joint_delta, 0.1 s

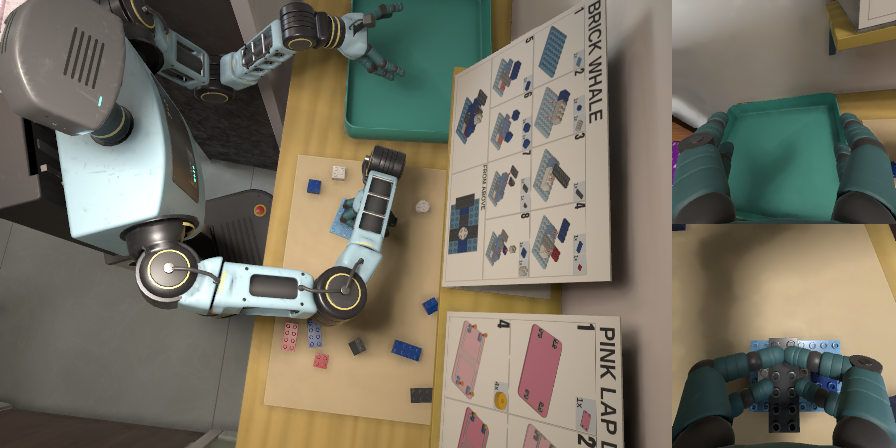R joints 71 26 -94 83 -103 103 96, 428 -176 55, -28 -37 -89, -80 60 0, 0, tips 19 -7 108, 19 7 108, -19 18 109, -19 -19 109. L joints 17 3 -14 125 -5 -79 82, 577 155 277, 88 -7 -47, -22 -93 -28, 112, tips 19 66 131, 19 -66 131, -19 -66 131, -19 66 131. Torso joints 732. Base. Camera 308 -390 1147, 5 22 -97, 96 -27 -1

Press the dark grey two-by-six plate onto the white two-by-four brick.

R499501499501498498503500t500501499i500499499m500497498r500503499 B500500500
